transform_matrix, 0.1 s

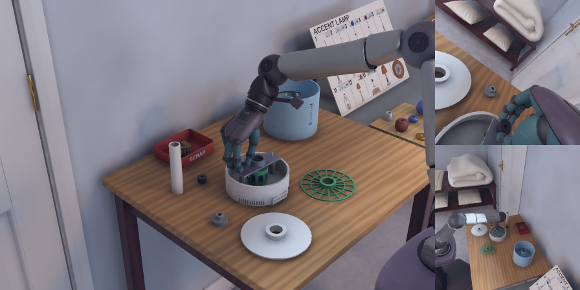R 552 114 97, 0 2 -100, 4 100 2, 16, tips 15 31 124, 24 61 125, 6 63 125, -10 40 60, -21 40 54. Base. Camera -273 967 867, 63 -59 -52, -69 -72 -2
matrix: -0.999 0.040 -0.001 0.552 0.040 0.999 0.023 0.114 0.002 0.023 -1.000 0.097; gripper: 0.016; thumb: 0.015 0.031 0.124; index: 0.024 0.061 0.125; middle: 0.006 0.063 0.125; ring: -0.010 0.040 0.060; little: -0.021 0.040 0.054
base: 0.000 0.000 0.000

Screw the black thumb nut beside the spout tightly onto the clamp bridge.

matrix: -0.768 0.640 -0.001 0.552 0.640 0.768 0.031 0.114 0.020 0.023 -1.000 0.097; gripper: 0.001; thumb: 0.018 0.050 0.117; index: 0.022 0.052 0.122; middle: 0.005 0.053 0.121; ring: -0.010 0.041 0.057; little: -0.021 0.040 0.052
